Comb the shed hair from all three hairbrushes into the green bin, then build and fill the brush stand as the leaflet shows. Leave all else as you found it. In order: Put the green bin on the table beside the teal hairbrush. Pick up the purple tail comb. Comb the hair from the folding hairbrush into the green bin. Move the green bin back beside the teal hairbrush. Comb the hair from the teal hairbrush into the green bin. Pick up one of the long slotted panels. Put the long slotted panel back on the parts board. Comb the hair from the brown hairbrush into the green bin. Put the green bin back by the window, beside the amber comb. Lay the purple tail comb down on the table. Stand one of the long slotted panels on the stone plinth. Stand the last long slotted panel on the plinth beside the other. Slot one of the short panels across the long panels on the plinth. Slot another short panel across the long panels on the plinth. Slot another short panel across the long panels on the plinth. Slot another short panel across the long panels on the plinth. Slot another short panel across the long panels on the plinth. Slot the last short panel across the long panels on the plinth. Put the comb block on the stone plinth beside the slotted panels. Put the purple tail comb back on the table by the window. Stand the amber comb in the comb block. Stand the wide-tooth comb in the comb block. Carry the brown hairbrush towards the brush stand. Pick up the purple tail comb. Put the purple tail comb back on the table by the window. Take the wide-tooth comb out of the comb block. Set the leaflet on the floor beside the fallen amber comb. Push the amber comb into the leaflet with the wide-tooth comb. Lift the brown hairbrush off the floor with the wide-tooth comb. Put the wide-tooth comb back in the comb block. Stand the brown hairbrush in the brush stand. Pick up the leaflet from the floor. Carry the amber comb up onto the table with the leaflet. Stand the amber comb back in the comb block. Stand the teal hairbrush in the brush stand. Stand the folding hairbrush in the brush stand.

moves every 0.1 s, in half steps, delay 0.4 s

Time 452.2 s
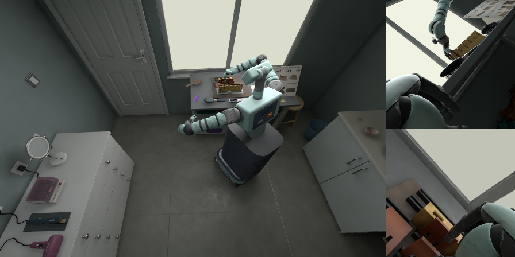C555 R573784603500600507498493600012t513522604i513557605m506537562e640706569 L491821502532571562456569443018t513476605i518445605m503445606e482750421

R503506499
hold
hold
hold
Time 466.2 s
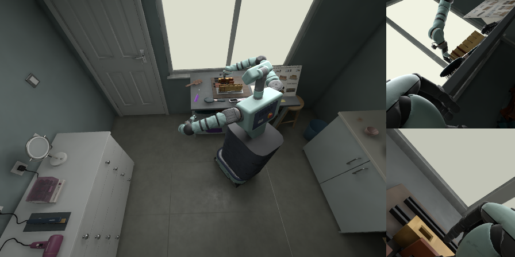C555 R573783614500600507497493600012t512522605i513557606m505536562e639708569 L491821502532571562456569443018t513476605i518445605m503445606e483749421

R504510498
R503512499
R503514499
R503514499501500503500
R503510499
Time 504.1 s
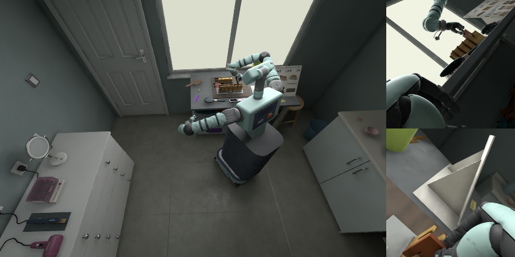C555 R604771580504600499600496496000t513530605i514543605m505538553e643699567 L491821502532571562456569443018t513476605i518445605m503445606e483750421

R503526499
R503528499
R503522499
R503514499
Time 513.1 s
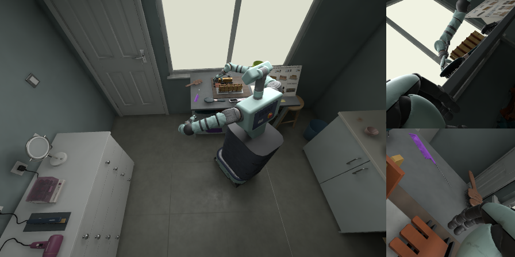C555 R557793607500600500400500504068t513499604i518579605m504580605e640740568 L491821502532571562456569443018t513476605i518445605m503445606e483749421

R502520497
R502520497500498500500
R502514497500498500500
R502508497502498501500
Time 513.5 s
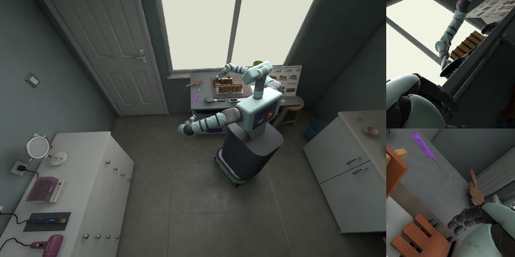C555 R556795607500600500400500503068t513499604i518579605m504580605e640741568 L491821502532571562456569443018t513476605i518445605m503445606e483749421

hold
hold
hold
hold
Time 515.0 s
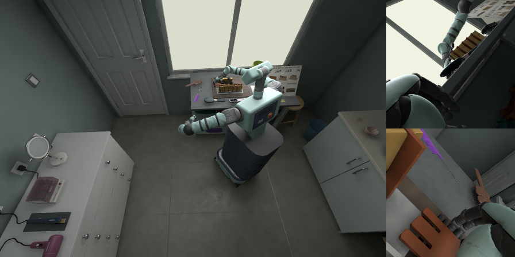C555 R556800607499600500400499501052t513507604i518571605m504572606e639744567 L491821502532571562456569443018t513476605i518445605m503445606e483749421

Ri500491500m500494499
hold
hold
Rt500513499
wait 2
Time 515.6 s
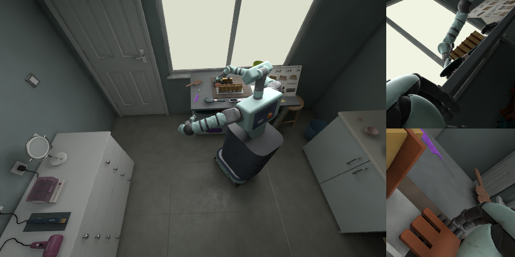C555 R556800607499600500400499501050t513509604i518570606m504571605e639744567 L491821502532571562456569443018t513476605i518445605m503445606e483749421

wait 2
R504494498
R504488498
R503480499
R503474499
R502466497
R502462497
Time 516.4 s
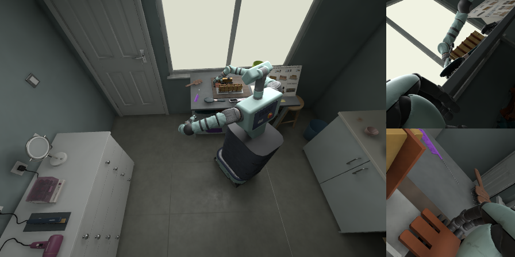C555 R556800607499600500400499501050t513509604i518570606m504571605e639744567 L491821502532571562456569443018t513476605i518445605m503445606e483749421

R503468499
R503476499
hold
hold
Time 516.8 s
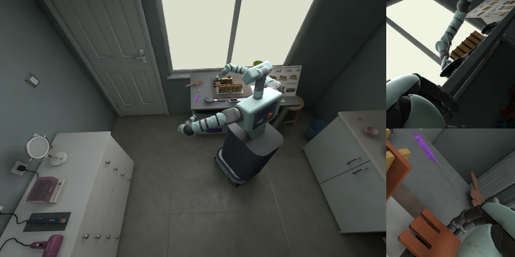C555 R556794607499600501400499501049t513509604i518570606m504571605e640741568 L491821502532571562456569443018t513476605i518445605m503445606e483749421

hold
Lt500501500i500498500m501501499
Lt499508501i499490502m501508494
Rt502513499m500495500 Lt500520502i498478502m501516480
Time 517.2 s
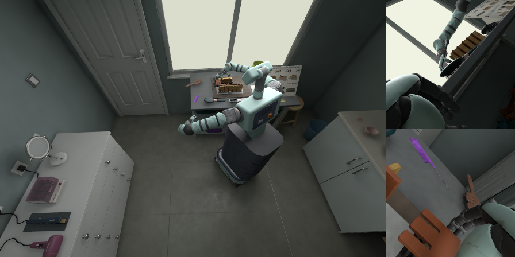C555 R556790607499600500400499501049t513509604i518570606m504571605e641739569 L491821502532571562456569443018t513476605i518445605m503445606e483749421

Lt500529500i496471499m501516468
Lt500527497i496477496m501509470
Lm501503479
Lt500508498m501501491
Lm500501495
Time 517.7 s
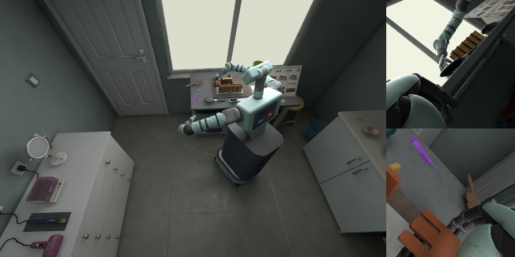C555 R556790607499600500400499501050t513508604i518570606m504571605e641739569 L491821502532571562456569443033t512489607i516429608m504458592e483749421

Lm500500497
Lm500499497
R501490498 L503490502498498499500t500495501i500506500
R498478499t500514499m500496499 L507478509494492499500t500489501i500512500
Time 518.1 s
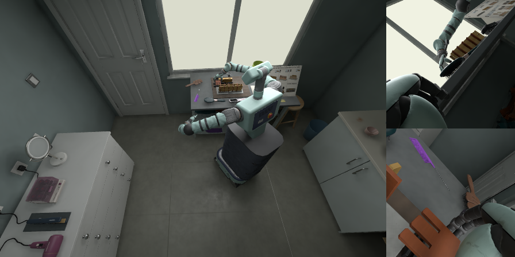C555 R556790607499600500400499501049t514508605i518570606m504571606e641739569 L491821502532571562456569443058t512510603i513414605m505464566e483749421

R495460497 L509460519486482496500t500488501i500512500
R489442496502498501500 L514440531478474494500t500488500i500511500
R480430491506494501500 L516424540472468493500t500489500i500512500
R472426481513488505500 L519416546467462490500t500488500i500512500
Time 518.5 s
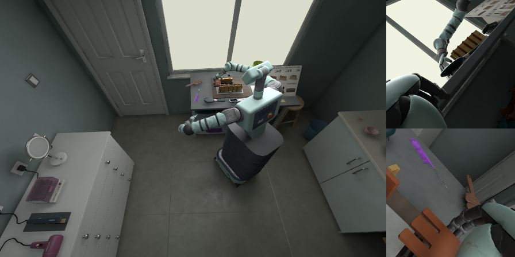C555 R556789607499600500400499501049t514508605i518570606m504571606e641738569 L491820503531572562457569442054t513508604i513418606m505463562e482749421

R463428472521480508500 L519410551465460489500t500489500i500512500
R459434464529474510500 L520410549464462490500t500491500i500505500
R455442458532470512500 L523412548464462490500t500491500i500505500e501506498
R456452453534468513500 L520412549464460490500t500500499i500504500e497514521
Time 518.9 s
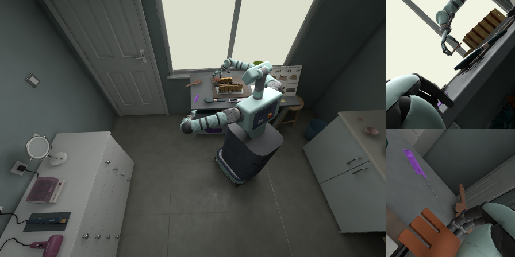C555 R552777606498600504400498498049t514509605i518570606m504571605e639733570 L494807510523581554475558423032t513493605i513434605m505463562e480737417

R458468450536468514500 L515416553465458489500t501496499i501509498m500500498
R460484446536466514500 L510422562467458485500t500497500i500501500m500500501
R462496445536466514500 L507430571469460482500t500497500i500502500m500500501
R463504444536468514500 L504438576469460477500t499500501i499496501
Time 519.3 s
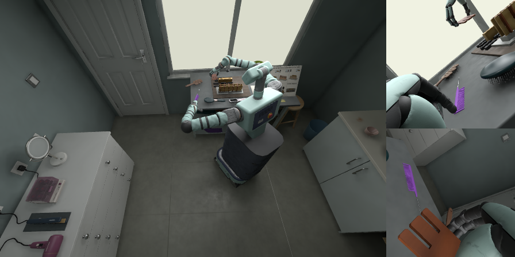C555 R542763598488596525403493477049t514509605i518570606m504571605e638727570 L498789521517592535504535406016t513481605i513442605m505463562e480731415

R464508442533468515500t499513499i499491499 L503444581470460476500t500499500
R466508440533466515500 L502444583472460477500
R465510440536466514500 L507444583473460479500
R464510442536468514500 L515442581470462484500
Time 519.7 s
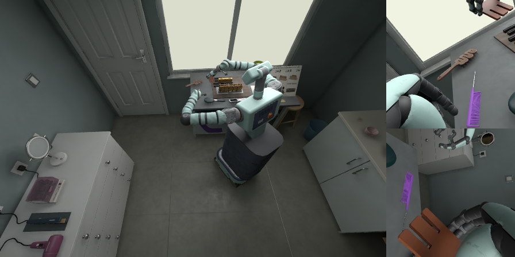C555 R532761587469584545413494451049t514509605i518570606m504571605e637727570 L499773535521596517536509407012t513479604i513446605m505463562e478730431

R465510445534468513500 L522444573468466491500
R469514447531472514500 L526448562472472497500
R474514454526478511500 L523458544478480501500
R481510466518484508500 L515474525487488502500
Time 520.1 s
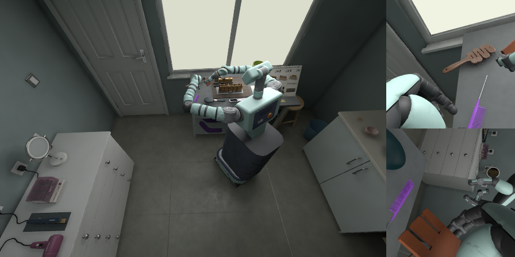C555 R523763575449566555428502431049t512508605i517570605m504571605e634732569 L501761553535593504561481423013t513479604i513444605m505463563e482725456

R488506477511492504500 L506486510496494502500
L502492501
hold
Rt502514499
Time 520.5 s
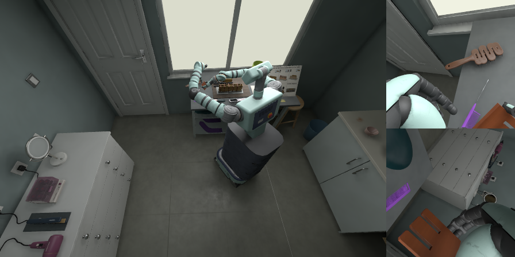C555 R515766565433549556442513420049t512508605i517570605m504571605e630737567 L506751565539592493572465440012t513478604i513444605m505463563e493713478

hold
hold
L504506498498500499500
L506516497
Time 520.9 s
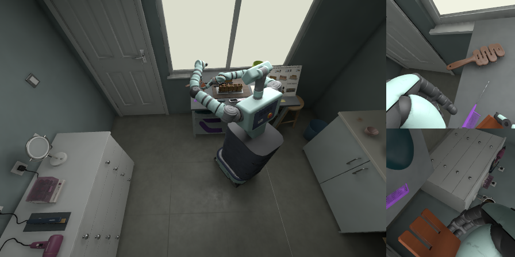C555 R514766563431546556444515419049t512508605i517570605m504571605e628738566 L506750566538592493573465442012t513478604i513444605m505463563e496712481

L511526497
L515532497
L516534496499500497500
L515530495
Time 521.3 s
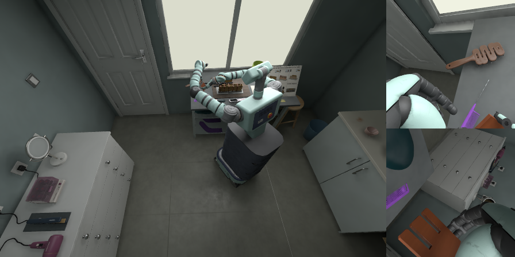C555 R514766564431546556443514419049t513508605i517570605m504571605e629738566 L507752566539592492573464442012t513478604i513444605m505463563e496712481

L512522495
L512518495
L509512496
L506506497
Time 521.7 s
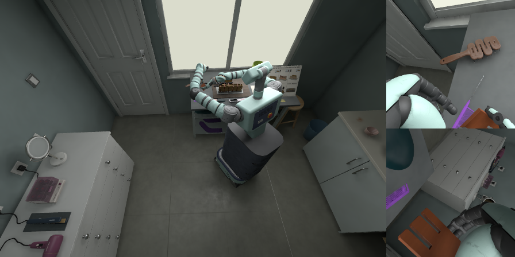C555 R514766564431546556443514419049t513508605i517570605m504571605e628738566 L509759565540591492573463442012t513478604i513444605m505463563e495716481

hold
Rt500514499 L501498498
hold
hold
